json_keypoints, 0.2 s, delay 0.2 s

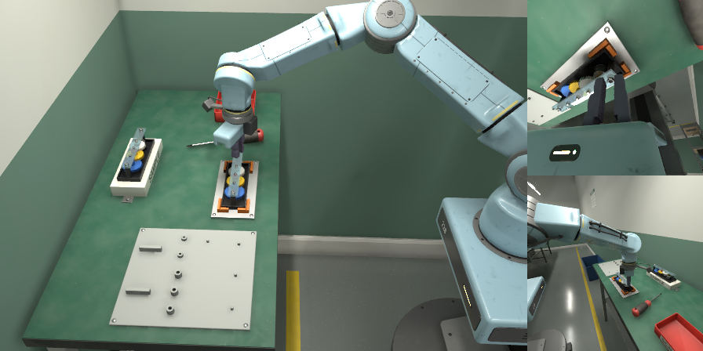R 651 -202 61, 0 0 -100, -41 -91 0, 13. Base. Camera 555 698 741, 3 -76 -65, -100 -4 0
{"arm": {"points": [650.8, -202.3, 181.0, 657.5, -187.2, 61.0, 643.8, -217.8, 61.1]}, "base": [0.0, 0.0, 0.000]}

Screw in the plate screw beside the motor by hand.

{"arm": {"points": [651.3, -200.5, 181.6, 655.2, -191.3, 61.6, 646.8, -210.0, 61.7]}, "base": [0.0, -0.1, 0.000]}
